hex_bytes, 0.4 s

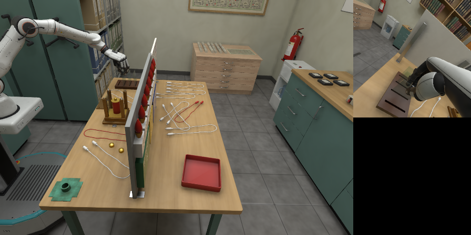R -379 638 1496, 16 99 -1, 99 -16 1, 1, tips 22 55 178, 34 77 178, 9 77 179, -14 57 94, -30 56 84. Base. Camera 753, 3 57 82, 100 -6 0

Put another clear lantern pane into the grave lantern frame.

806821801800800800FFF80C8E77BF7EA7D47E17F678F7D88018007CD80880C7CB800800800
